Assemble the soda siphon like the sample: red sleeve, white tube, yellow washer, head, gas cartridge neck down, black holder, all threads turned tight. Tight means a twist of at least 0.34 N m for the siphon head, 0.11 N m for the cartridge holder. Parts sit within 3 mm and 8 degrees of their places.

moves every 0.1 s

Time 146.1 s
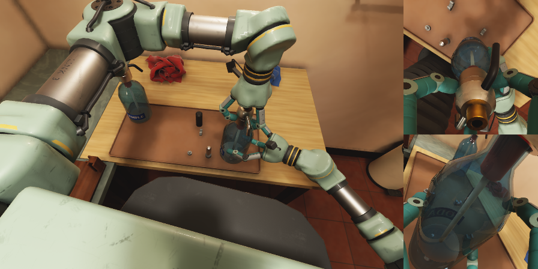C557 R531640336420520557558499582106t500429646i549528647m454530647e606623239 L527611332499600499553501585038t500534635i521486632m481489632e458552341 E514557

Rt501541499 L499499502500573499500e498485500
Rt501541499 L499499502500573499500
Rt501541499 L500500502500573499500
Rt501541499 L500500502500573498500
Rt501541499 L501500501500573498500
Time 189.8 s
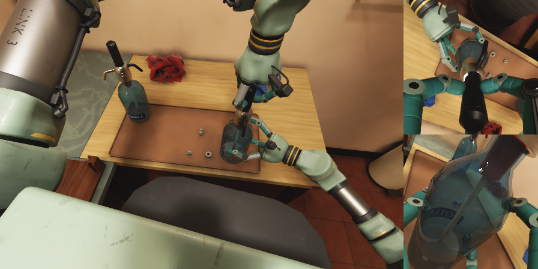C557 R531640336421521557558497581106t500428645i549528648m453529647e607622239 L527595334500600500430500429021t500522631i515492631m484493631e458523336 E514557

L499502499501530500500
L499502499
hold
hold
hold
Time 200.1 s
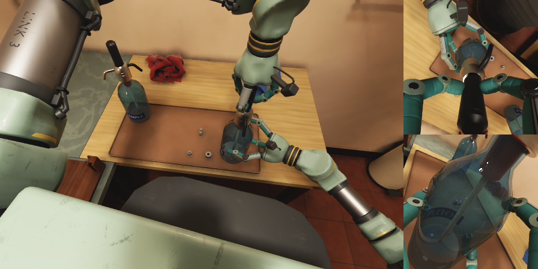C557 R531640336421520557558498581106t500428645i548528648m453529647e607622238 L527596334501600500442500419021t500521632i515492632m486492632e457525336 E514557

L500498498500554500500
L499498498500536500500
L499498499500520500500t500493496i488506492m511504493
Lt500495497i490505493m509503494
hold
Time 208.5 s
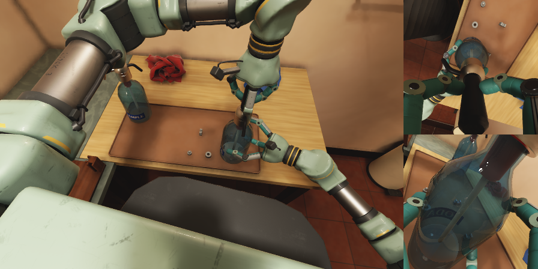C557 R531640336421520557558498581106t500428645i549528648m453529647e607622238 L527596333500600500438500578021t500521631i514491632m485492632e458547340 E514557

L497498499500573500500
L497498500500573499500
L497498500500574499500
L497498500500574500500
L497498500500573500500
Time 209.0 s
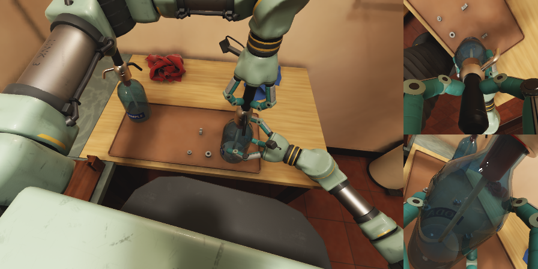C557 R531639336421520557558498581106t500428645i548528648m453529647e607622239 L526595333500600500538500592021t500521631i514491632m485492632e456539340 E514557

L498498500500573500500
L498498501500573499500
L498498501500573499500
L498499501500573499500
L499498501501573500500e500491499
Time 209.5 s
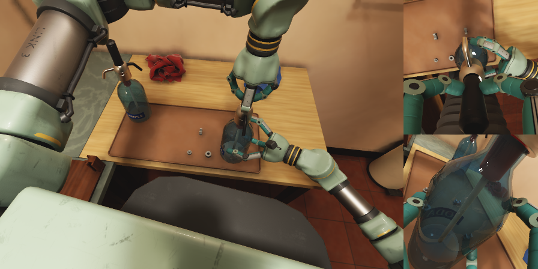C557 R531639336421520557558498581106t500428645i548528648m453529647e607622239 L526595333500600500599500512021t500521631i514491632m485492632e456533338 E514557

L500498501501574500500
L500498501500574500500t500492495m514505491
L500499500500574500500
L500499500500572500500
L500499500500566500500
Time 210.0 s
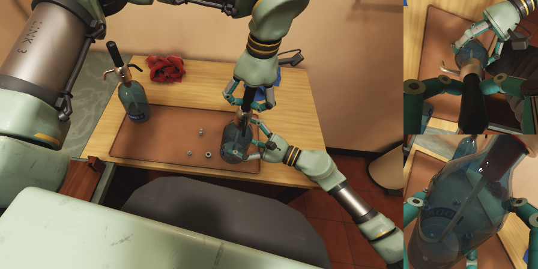C557 R531640336421520557558498581106t500428645i549528648m453529647e607622238 L526597334500600500558500418021t500521631i514491632m485492632e457529337 E514557

L500498500500558500500
L500498500500547499500
L500498499500538499500t500493496i490506493m512504493
L499498499500532500500t500495497i492505495m510502495
L499498499500530500500
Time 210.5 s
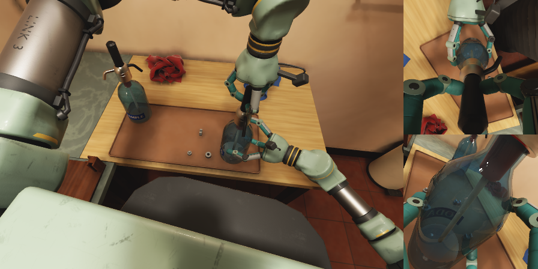C557 R531640336421520557558498581106t500428645i548528648m453529647e607622238 L527597334500600500497500400021t500521631i515491632m485491632e457527337 E514557

L499498499500529500500
L500499499500529500500
L499499499500529500500
L499499499500529500500
L499498499500529500500
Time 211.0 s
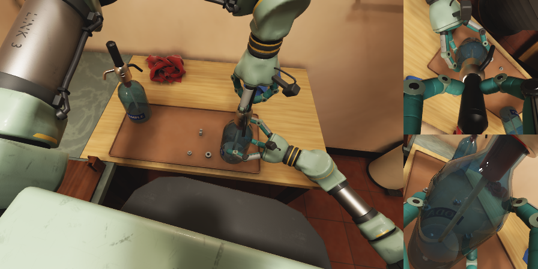C557 R531640336421520557558498581106t500428645i548528648m453529647e607622238 L527597334500600500452500412021t500521631i515491632m485491632e458525336 E514557

L499498499500529500500t500494497i491505494m510503494
L499498498500529500500t500493496i490506493m512504493
L499498498500528500500t500492495i489508492m513504492
L499498498500522500500m514504491
L499498499500516500500
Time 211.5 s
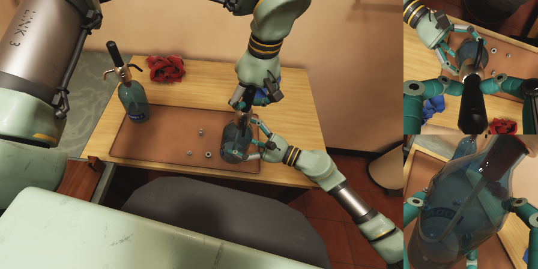C557 R531640336421520558558498581106t500428645i548528648m453529647e607622238 L527597333500600500424500436021t500521631i514490632m485492632e458524336 E514557

R499499499500500500500 L498499499500496500500
hold
hold
hold
hold
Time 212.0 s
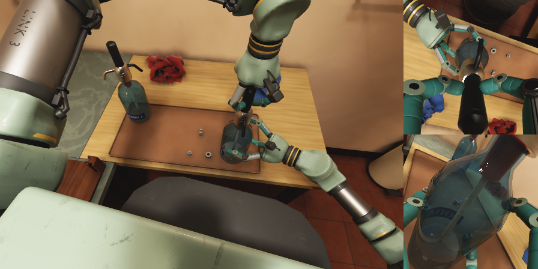C557 R531640336421521558558497581106t500428645i548528648m453529647e607622238 L527597333500600500424500435021t500521631i514491632m485491632e458524336 E514557

Rt501528502i485483498m508484499 L498498499t500495497i492505495m509503495
R500498499t500507501i497496500m502496500 L498497499t500499499i498501499m502501499
R500498498t500499500i501500500m499500500 Lt500501500i501500500m499500500
R501498498t500498500i502501500m497501500 L498494499t500502500i502499500m498499500
Rt500497500i503501500m496501500 L498485499t500503500i503499500m497498500
R502497496t500497500i505503500m493503500 L498473499t500505500i505497500m494496500
R509496492t500494500i513507500m485507500 L499456499t500510502i512494499m490494500
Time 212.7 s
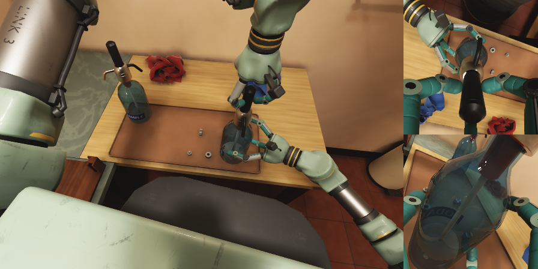C557 R531640336421520558558498581115t500423645i552530648m449531647e607622237 L527593333500600500424500435029t500525632i518489633m482489633e457521335 E514557

R516494487t500500501i512507499m487506500 L497444498t500507501i509495499
R524492482t500503501 L485444492i506497500
R528490480t500505501 L469453485i502499500
R526491480 L453471479
R521492483e504499479 L444487477m499500500
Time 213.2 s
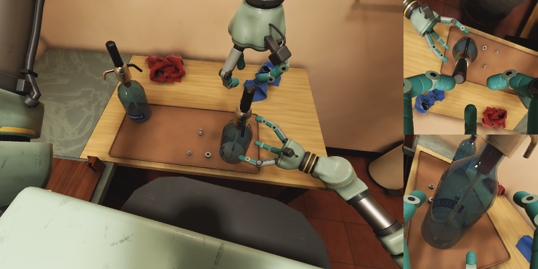C557 R541637329421520558558498581132t500425646i563537647m437537647e612618230 L519573330500600500424500435047t500532632i527484633m473484633e448509330 E514557

R514493488e498503484 L449495479
R509495492t500501500e496505489 L460497483
R505495495 L477497490
R504496496
R504496496 L497498498
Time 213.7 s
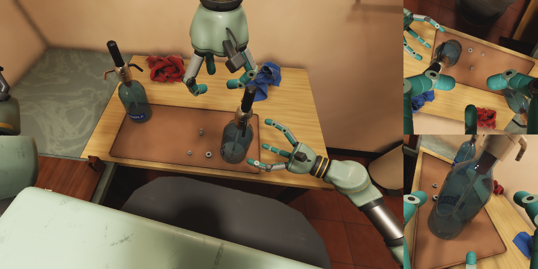C557 R546635326421520558558498581131t500426646i563537647m437537647e613619224 L504572324500600500424500435047t500532633i527484633m473485633e435508329 E514557

R504495495
R503495495
R502493494
R504490492
R506485488
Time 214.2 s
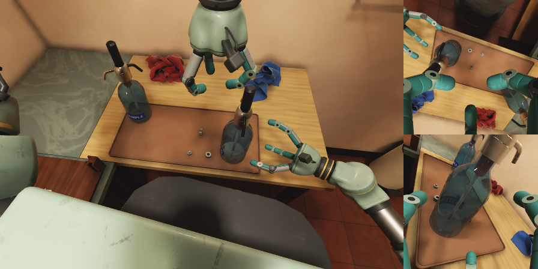C557 R547633323421520558558498581131t500426646i563537647m437537647e615617222 L504571324500600500424500435047t500532633i527484633m473485633e434508329 E514557

R510475482
R513467476
R513466475
R510471478
R505481486
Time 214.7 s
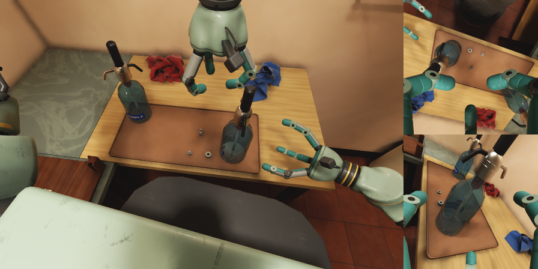C557 R552623316421521558559498581131t500426646i563537647m437537647e622608214 L504571324500600500424500435047t500532633i527484633m473485633e434508329 E514557

hold
hold
hold
hold
hold
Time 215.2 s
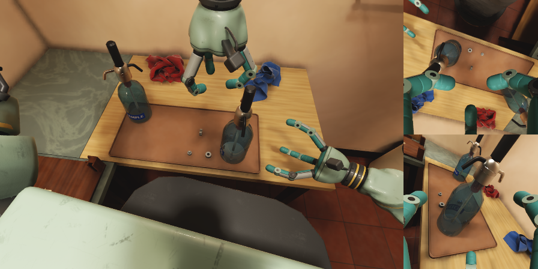C557 R553620313421520558558498581131t500426646i563537647m437537647e623607213 L504572324500600500424500435047t500532633i527484633m473485633e434508329 E514557

hold
hold
R500499499
hold
hold
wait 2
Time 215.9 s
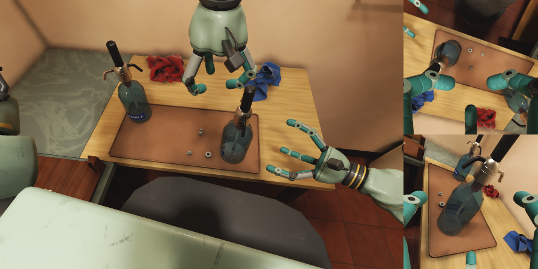C557 R553620313421520558558498581131t500426646i563537647m437537647e623607213 L504572324500600500424500435047t500532633i527484633m473485633e434508329 E514557

hold
hold
hold
hold
hold
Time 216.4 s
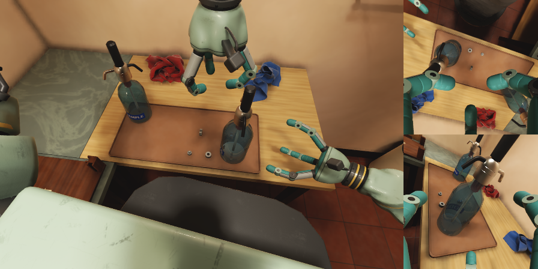C557 R553620313421520558558498581131t500426646i563537647m437537647e623607213 L504572324500600500424500435047t500532633i527484633m473485633e434508329 E514557

done
